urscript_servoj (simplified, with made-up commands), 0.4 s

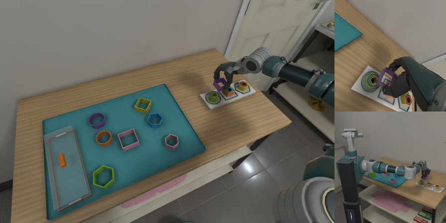R joints 92 104 -102 92 77 -44 19, 401 -623 926, 0 0 -100, 90 -43 0, 48, tips 15 14 125, 24 77 125, 7 77 126, -10 43 56, -22 41 51. Torso joints 685. Base. Camera 231 10 1493, 36 -47 -80, -77 -64 3
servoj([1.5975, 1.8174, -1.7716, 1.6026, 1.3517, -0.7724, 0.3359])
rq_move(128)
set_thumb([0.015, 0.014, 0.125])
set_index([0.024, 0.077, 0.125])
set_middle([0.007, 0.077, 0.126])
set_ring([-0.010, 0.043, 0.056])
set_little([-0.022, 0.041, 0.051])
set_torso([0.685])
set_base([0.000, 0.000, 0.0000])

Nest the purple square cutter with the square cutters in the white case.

servoj([1.5839, 1.8457, -1.8137, 1.4496, 1.5542, -0.6924, 0.0603])
rq_move(167)
set_thumb([0.016, 0.025, 0.123])
set_index([0.023, 0.070, 0.125])
set_middle([0.007, 0.071, 0.124])
set_ring([-0.011, 0.042, 0.056])
set_little([-0.021, 0.041, 0.052])
set_base([0.000, 0.000, -0.0001])
